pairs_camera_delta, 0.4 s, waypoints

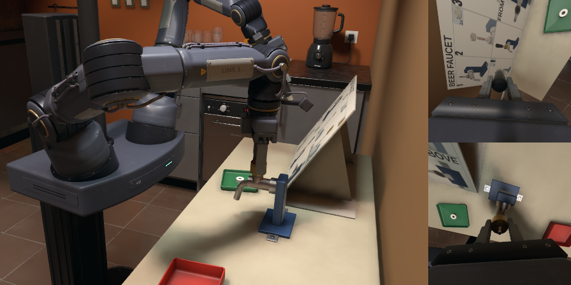R 98 50 856, -3 93 36, 2 36 -93, 35. L 198 -181 1147, 49 85 22, -85 40 33, 30. Base. Camera 491, 3 -93 -36

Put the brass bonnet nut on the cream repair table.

R: position x=-1 y=-3 z=-1 rotation rx=+0.4 ry=-11.7 rz=-4.4 grip=-9 | L: position x=-1 y=+0 z=+0 grip=-8 | base forward=+0 left=+0 turn_left=+0.0
